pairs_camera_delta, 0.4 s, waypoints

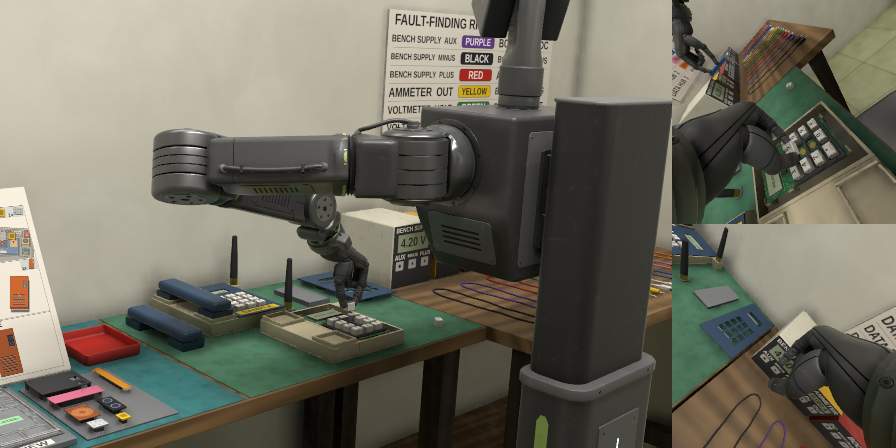R 203 -12 1833, -5 98 21, -80 -17 57, 12, tips 13 22 105, 13 57 106, 6 36 62, -8 34 56, -18 33 50. L 24 134 1557, -5 98 20, -70 11 -70, 6, tips 13 -25 104, 13 -50 105, 6 -37 56, -8 -35 49, -18 -34 45. Base. Camera 526, 5 -98 -21

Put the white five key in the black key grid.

R: position x=+0 y=+0 z=+0 grip=-1 thumb thumb_x=+0 thumb_y=+0 thumb_z=+0 index index_x=+0 index_y=-1 index_z=+0 middle middle_x=+0 middle_y=+0 middle_z=+0 ring ring_x=+0 ring_y=+0 ring_z=+0 little little_x=+0 little_y=+0 little_z=+0 | L: position x=+3 y=+18 z=+10 rotation rx=+0.4 ry=+0.1 rz=-0.2 grip=-6 thumb thumb_x=+0 thumb_y=-6 thumb_z=-2 index index_x=+1 index_y=+6 index_z=-2 middle middle_x=+0 middle_y=+0 middle_z=+0 ring ring_x=+0 ring_y=+0 ring_z=+1 little little_x=+0 little_y=+0 little_z=+0 | base forward=+0 left=+0 turn_left=+0.0
